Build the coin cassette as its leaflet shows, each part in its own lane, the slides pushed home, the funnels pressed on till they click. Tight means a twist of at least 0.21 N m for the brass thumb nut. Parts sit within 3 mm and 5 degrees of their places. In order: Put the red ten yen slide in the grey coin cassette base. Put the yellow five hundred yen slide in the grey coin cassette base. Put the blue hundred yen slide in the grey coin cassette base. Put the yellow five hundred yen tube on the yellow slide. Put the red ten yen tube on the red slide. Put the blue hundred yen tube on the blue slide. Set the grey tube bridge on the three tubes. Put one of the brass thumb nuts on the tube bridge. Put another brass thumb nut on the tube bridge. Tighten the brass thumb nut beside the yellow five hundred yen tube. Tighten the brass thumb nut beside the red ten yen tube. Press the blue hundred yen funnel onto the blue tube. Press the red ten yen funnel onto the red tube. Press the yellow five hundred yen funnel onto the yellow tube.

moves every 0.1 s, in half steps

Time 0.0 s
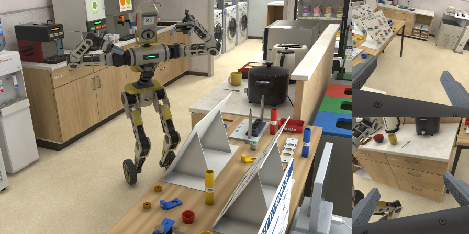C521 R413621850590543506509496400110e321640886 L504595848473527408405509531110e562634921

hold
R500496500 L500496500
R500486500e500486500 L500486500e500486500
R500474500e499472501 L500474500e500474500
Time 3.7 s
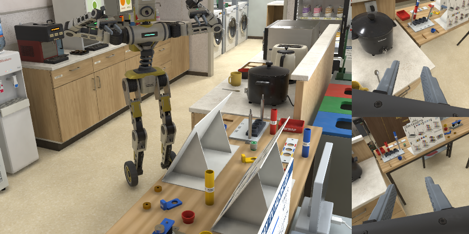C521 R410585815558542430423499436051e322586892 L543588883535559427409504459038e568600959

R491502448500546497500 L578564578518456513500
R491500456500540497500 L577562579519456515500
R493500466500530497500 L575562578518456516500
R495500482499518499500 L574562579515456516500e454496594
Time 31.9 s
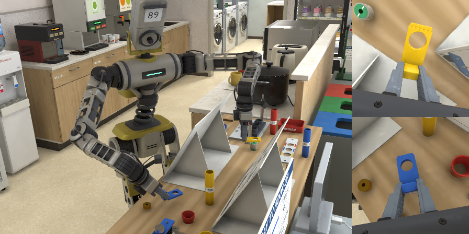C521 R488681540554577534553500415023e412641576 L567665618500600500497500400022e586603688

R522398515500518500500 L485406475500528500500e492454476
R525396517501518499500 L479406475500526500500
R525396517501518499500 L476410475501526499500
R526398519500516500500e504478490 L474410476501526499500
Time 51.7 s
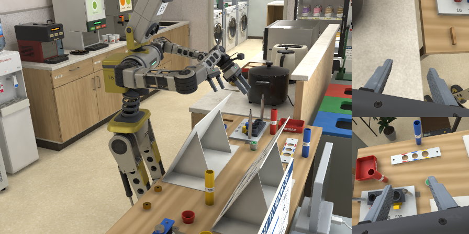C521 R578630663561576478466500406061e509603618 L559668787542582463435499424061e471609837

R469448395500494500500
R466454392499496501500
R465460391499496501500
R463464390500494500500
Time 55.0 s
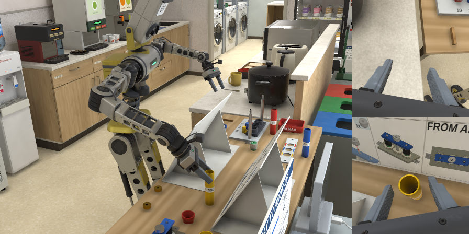C521 R528670546566575500499500400061e432607580 L559668787542583463435499424061e471609837

R514526499
R507512498
hold
hold
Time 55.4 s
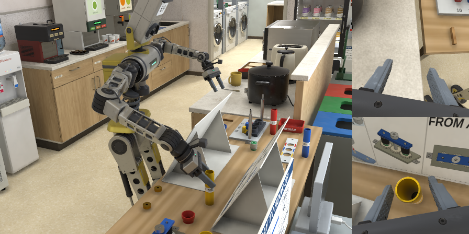C521 R530674545566575499499500400061e435608580 L559668787542582463435499424061e471609837

hold
hold
R500500500500500500460
R500500500500500500460
R500500500500500500460
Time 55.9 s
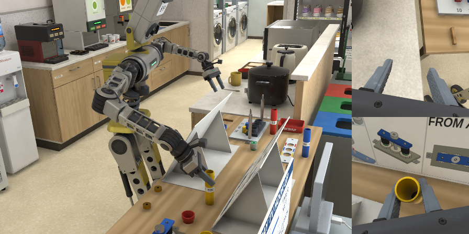C521 R530674545566575499499500400032e435608580 L559668787542582463435499424061e471609837

R500500500500500500490
R500500500500500500490
R500500500500500500490
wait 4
R500476500
R504450498
R518428487500502500500
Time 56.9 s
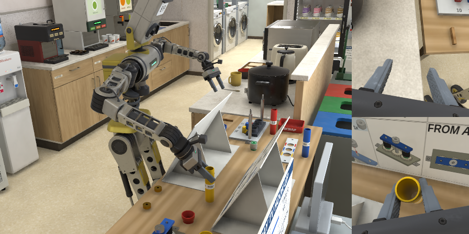C521 R530669545566575499499500400032e433607580 L559668787542582463435499424061e471609837

R534418475500504500500
R553408478500506500500
R565402492500508500500
R573404513500510500500e558488496
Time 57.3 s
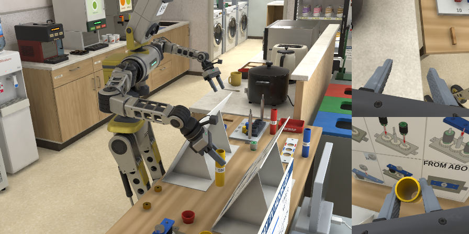C521 R540649542566575497495500400032e441607579 L559668787542583463435499424061e471609837

R576412532500510500500e559482500 Le500502500
R579424553500508500500
R579434570500508500500
R577446582499508499500
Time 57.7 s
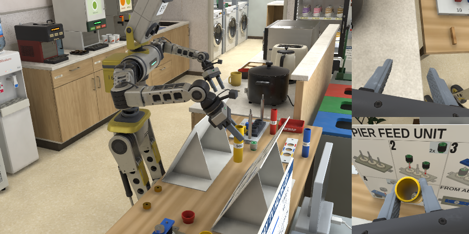C521 R557632552565575493488501401032e454604580 L559668787542583463435499424061e471610837

R573456589499508499500
R569466596500506500500
R566472602500506500500
R562480606500506500500e557480520
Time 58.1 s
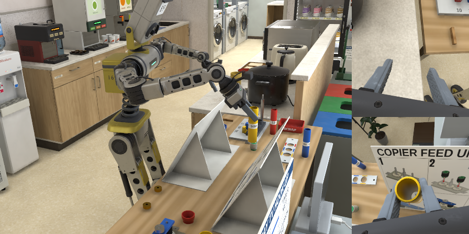C521 R572624573565575489483500401032e467601583 L559668787542583463435499424061e471610837

R558486608500506500500
R557490610500506500500
R554496612501506499500
R550502614501506499500
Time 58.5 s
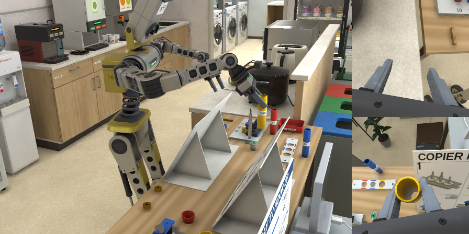C521 R585622597565575486478500402032e481597589 L559668787542583463435499424061e471609837

R544506614500506500500
R543510616500506500500
R540514616500506500500e566488558
R534520616500508500500
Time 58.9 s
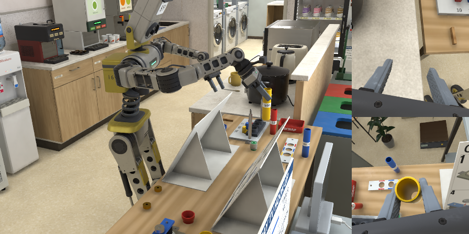C521 R594624622564575483474500404032e495596601 L559668787542583463435499424061e471609837

R532524616500508500500
R526530616500506500500
R523536617500506500500
R516544615500506500500
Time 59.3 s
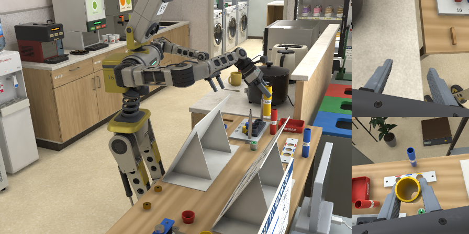C521 R600631647562575479468500405032e508596617 L559668787542583463435499424061e471610837

R510550613500508500500
R501558608500508500500
R491564604501508499500
R480574593501508499500
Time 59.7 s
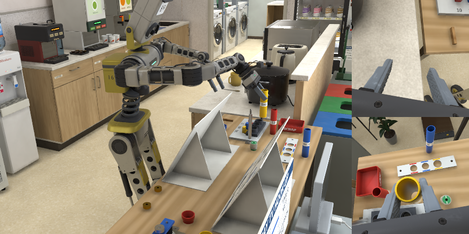C521 R601641668561575476463500407032e515602634 L559668787542583463435499424061e471610837

R471578582500508500500
R468572561500508500500
R472556539500506500500
R484532518
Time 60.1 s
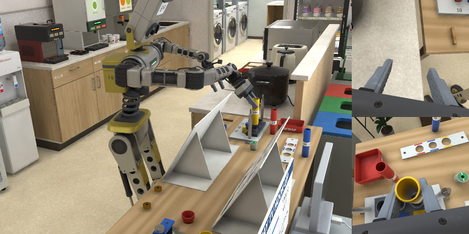C521 R594658685560575472457500410032e517609643 L559668787542583463435499424061e471610837

R495510506
hold
hold
R499508499500502500500
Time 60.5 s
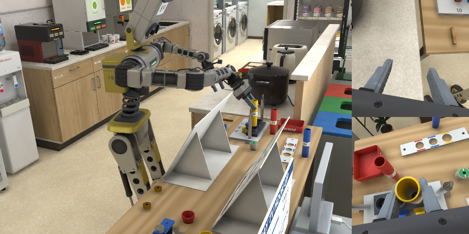C521 R593660686560575472457500410032e517610644 L559668787542582463435499424061e471610837

R500516497
R501518499
R500516500
R500520500e500504503
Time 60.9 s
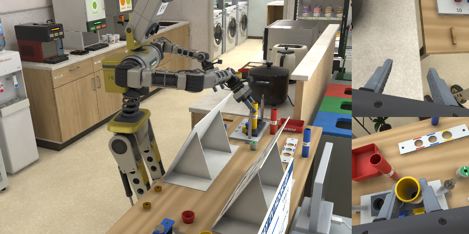C521 R593664685560575471456500410032e517612644 L559668787542582463435499424061e471610837

R500522500
R500518500
R499514501
R500506500
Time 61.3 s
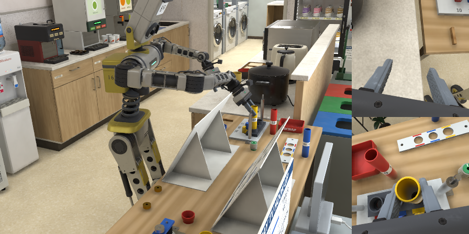C521 R593667685560575471456500410032e517613645 L559668787542582463435499424061e471610837

hold
hold
R500500500499500501510
R500498500499500501509
hold
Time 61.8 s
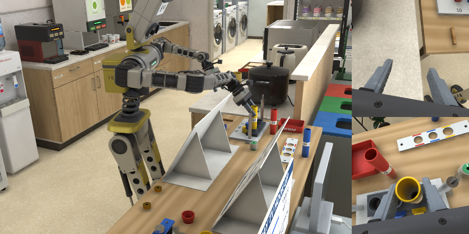C521 R593667685559575471456500410041e517613645 L559668787542582463435499424061e471610837

hold
hold
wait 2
R476464511 L494480521500504500500
R454426520500498500500 L486458544503506500500
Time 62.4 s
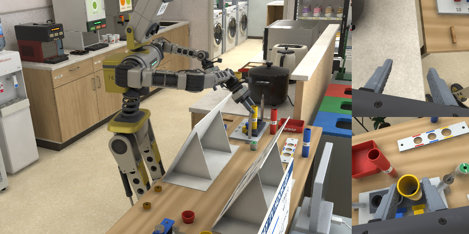C521 R590662687559575471457500410041e517611644 L558665790542583462433500425061e469610837

R451408509500488497500 L481444559503506500500
R463410490500478497512 L480442563501508501500
R471412476500472500500 L483440566500510503500
R473410470500472500500 L481438567501510501500e483514498
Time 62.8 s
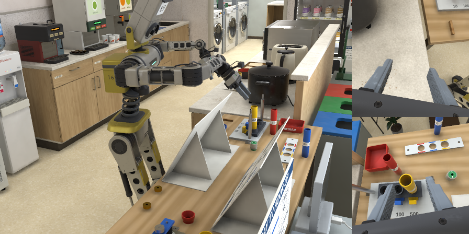C521 R582642684564574482472500404053e515601632 L554652804539583461429500430061e462612836

R475410466499474499500 L479438567501508501500
R475410466499474499500e466454436 L480440566501508501500
R475410466500472500500e461454436 L484446559501508501500
R476412467500472500500 L486456547501506501500
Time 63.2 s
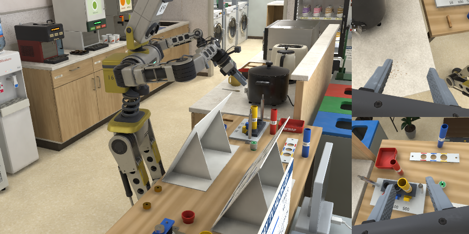C521 R577623677568573495492500400053e507592618 L550640818536584459425500434061e460613836

R476412467500474500500 L493474526
R476410467500474497500
R475410468500474497500 L501500501
R473412470501474499500
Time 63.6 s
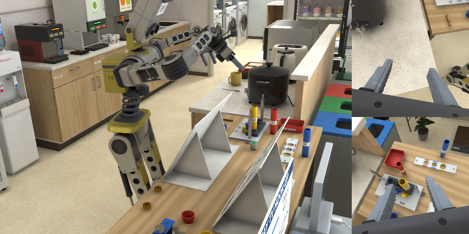C521 R571603670569572508512500401053e499586608 L549638820535584459424500434061e461612836

R475422474500476500500
R482438478500480500500
R490464488
hold
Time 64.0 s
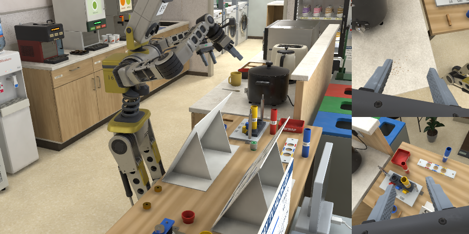C521 R567592666567572516524500403053e494583603 L549638820535584459425500434061e461612836

R500500500500500500500
hold
B499500499
B496500491
B489500477
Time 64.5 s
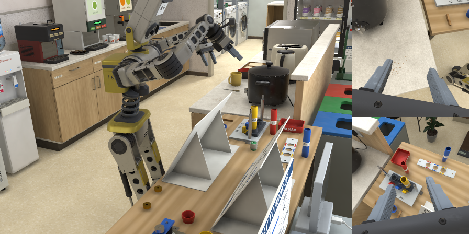C521 R567592665567572516523500403053e492583603 L550638819535584459424500435061e461612836

R499498499 B481501461
L497498497 B475501447
R496498499 L500498497 B470502437
B468502432
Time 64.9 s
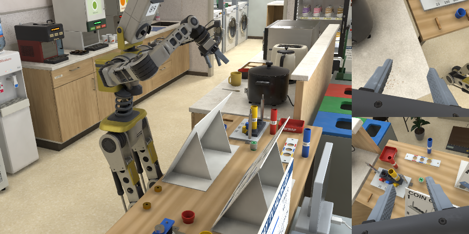C521 R549592650569572506508500400053e466583600 L555638805529584454415500447061e470612835

R499500499 L500500500 B468502432
B470502436
B474501444
B480501456
